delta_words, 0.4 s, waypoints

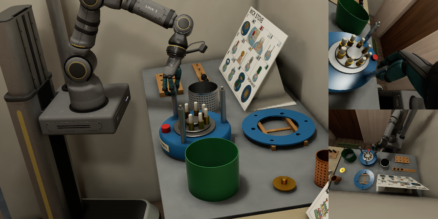R -29 583 1233, 1 100 0, -58 1 -82, 9, tips 12 28 104, 21 49 105, 4 50 105. Base. Camera 734, -5 46 89, 99 10 0

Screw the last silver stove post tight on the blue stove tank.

R away 1 cw 26 close 9t502520492i498490496m500491496 B500500500
